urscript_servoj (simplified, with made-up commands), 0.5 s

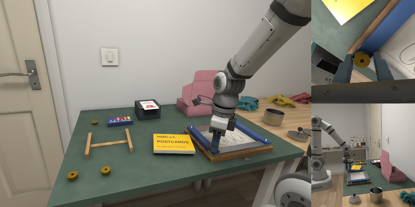R joints 13 0 142 0 37 131, 350 -68 54, 1 0 -100, 59 -81 1, 36. Torso joints 377. Camera 28 327 376, 84 -41 -35, -43 -90 4
servoj([0.2327, 0.0040, 2.4784, 0.0015, 0.6513, 2.2797])
rq_move(171)
set_torso([0.377])

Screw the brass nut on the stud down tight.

servoj([0.2342, 0.0045, 2.4766, 0.0038, 0.6546, 1.1529])
